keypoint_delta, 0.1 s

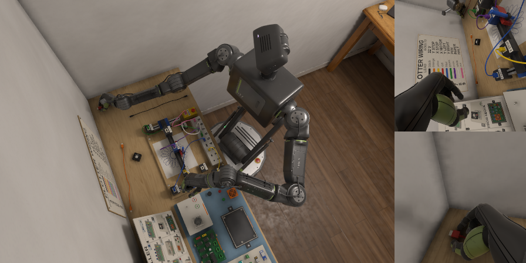R -508 1410 728, -60 77 -24, -38 0 92, 13, tips 16 27 124, 16 66 125, 6 43 75, -10 40 66, -21 40 59. L -5 1193 207, -39 75 -54, 82 0 -58, 8, tips 15 -30 125, 15 -64 125, 6 -43 74, -10 -40 66, -21 -39 59. Base. Camera 1424, 3 92 38, 100 -3 0

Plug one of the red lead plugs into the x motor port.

R500501499498501505502501497t499503500i500498501m500500500r500500499l500500499 L500500500496500503503500498t500500500i500500500m500500500r500500500l500500500 B500500500
